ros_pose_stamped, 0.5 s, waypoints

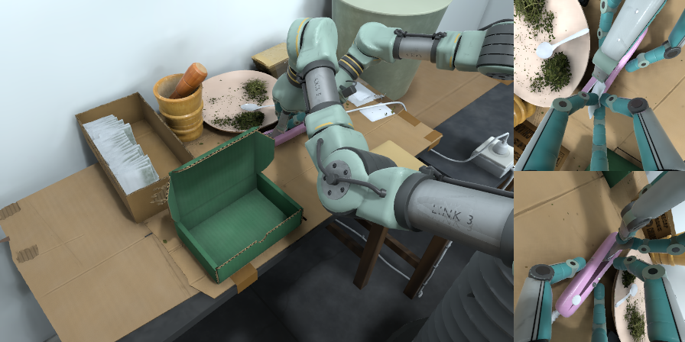R 679 -3 26, 12 78 -61, 90 17 40, 47, tips 0 -32 146, 27 16 146, -27 16 147. L 667 60 59, 28 -4 -96, -55 -82 -13, 2, tips 0 9 145, 8 -5 145, -7 -4 144. Base. Camera 179 539 619, 54 -43 -72, -64 -77 -2
right_pose: {position: {x: 0.6791, y: -0.0034, z: 0.0257}, orientation: {x: -0.509, y: -0.740, z: -0.397, w: 0.189}}
right_gripper: {position: 0.0471}
right_thumb: {thumb_x: 0.0000, thumb_y: -0.0316, thumb_z: 0.1463}
right_index: {index_x: 0.0272, index_y: 0.0160, index_z: 0.1465}
right_middle: {middle_x: -0.0273, middle_y: 0.0157, middle_z: 0.1468}
left_pose: {position: {x: 0.6666, y: 0.0597, z: 0.0586}, orientation: {x: -0.944, y: 0.297, z: -0.141, w: 0.023}}
left_gripper: {position: 0.0017}
left_thumb: {thumb_x: 0.0000, thumb_y: 0.0089, thumb_z: 0.1450}
left_index: {index_x: 0.0081, index_y: -0.0046, index_z: 0.1445}
left_middle: {middle_x: -0.0072, middle_y: -0.0040, middle_z: 0.1441}
base: {forward: 0.0000, left: 0.0000, turn_left: 0.000}

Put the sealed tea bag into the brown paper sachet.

right_pose: {position: {x: 0.6761, y: -0.0029, z: 0.0261}, orientation: {x: -0.506, y: -0.742, z: -0.396, w: 0.192}}
right_gripper: {position: 0.0371}
right_thumb: {thumb_x: 0.0000, thumb_y: -0.0276, thumb_z: 0.1463}
right_index: {index_x: 0.0232, index_y: 0.0130, index_z: 0.1465}
right_middle: {middle_x: -0.0223, middle_y: 0.0127, middle_z: 0.1468}
left_pose: {position: {x: 0.6661, y: 0.0592, z: 0.0579}, orientation: {x: -0.944, y: 0.296, z: -0.142, w: 0.023}}
left_gripper: {position: 0.0000}
left_thumb: {thumb_x: 0.0000, thumb_y: 0.0071, thumb_z: 0.1442}
left_index: {index_x: 0.0051, index_y: -0.0027, index_z: 0.1430}
left_middle: {middle_x: -0.0047, middle_y: -0.0031, middle_z: 0.1429}
base: {forward: 0.0000, left: -0.0001, turn_left: 0.000}
